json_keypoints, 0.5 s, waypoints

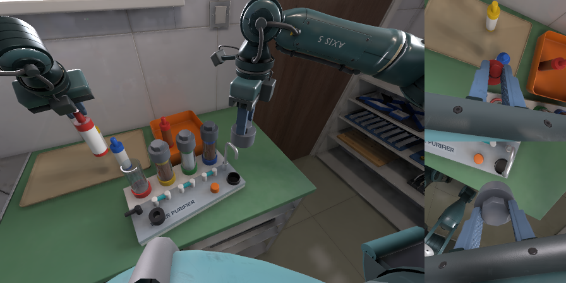R 421 -179 1100, 0 0 -100, 75 -66 0, 37. L 562 214 1109, 54 17 -83, 31 -95 1, 17. Base. Camera 110 -21 1361, 71 -18 -68, -25 -97 0
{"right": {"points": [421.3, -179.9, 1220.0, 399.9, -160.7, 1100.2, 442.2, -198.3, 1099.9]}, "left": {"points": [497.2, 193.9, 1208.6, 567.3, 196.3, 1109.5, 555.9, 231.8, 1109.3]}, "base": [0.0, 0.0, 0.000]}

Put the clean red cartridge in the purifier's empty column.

{"right": {"points": [421.1, -180.1, 1219.9, 403.3, -164.1, 1100.0, 438.3, -195.1, 1099.8]}, "left": {"points": [425.0, 110.8, 1236.4, 492.3, 121.3, 1137.1, 486.3, 140.4, 1137.1]}, "base": [-0.1, -0.1, 0.000]}
